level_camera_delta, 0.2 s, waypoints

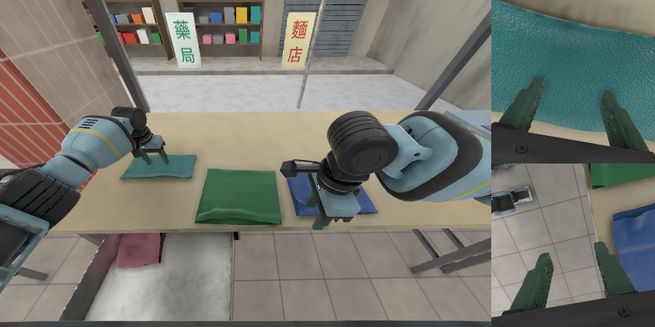R 161 355 190, 0 100 0, 1 0 100, 46. L -361 476 489, 2 100 9, -100 2 -2, 61. Base. Head 0 45. Camera 1317, 0 71 71, 100 0 0

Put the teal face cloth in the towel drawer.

R500500500 L497515499498498500500 B500500500 E499500
